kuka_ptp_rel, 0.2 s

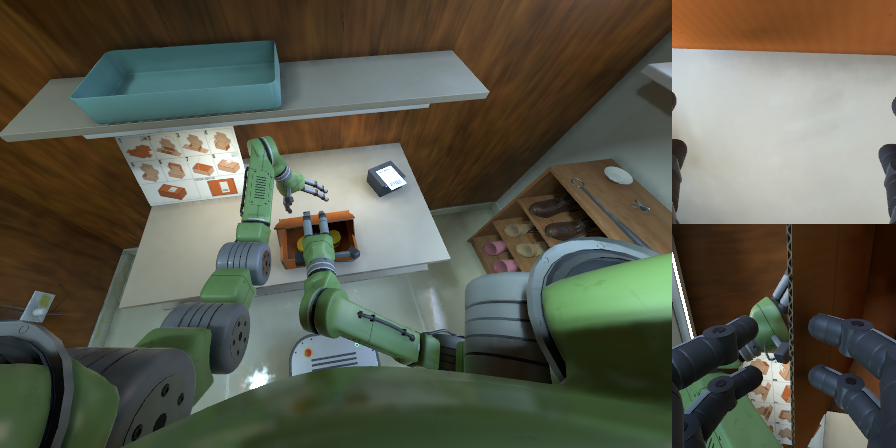R joints -65 -35 34 123 91 97 22, 410 -1 272, 94 1 -34, -34 0 -94, 30, tips 18 -23 147, 18 23 146, -18 24 146, -18 -23 147. L joints -9 27 23 55 157 127 56, 607 25 116, -1 -37 -93, 4 93 -37, 126, tips 19 74 146, 18 -74 147, -18 -74 147, -18 74 147. Torso joints 748. Base. Camera 100 -10 779, 51 -7 -86, -14 -99 0

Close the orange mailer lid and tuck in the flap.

R: PTP_REL {A1 2.00, A2 0.84, A3 -1.54, A4 -1.24, A5 2.24, A6 -3.27, A7 2.16}
R: GRIP(21.6)
R: SET_thumb({thumb_x 0.0, thumb_y 3.2, thumb_z 0.0})
R: SET_index({index_x 0.0, index_y -2.6, index_z 0.0})
R: SET_middle({middle_x 0.0, middle_y -2.4, middle_z 0.0})
R: SET_ring({ring_x 0.0, ring_y 3.0, ring_z 0.0})
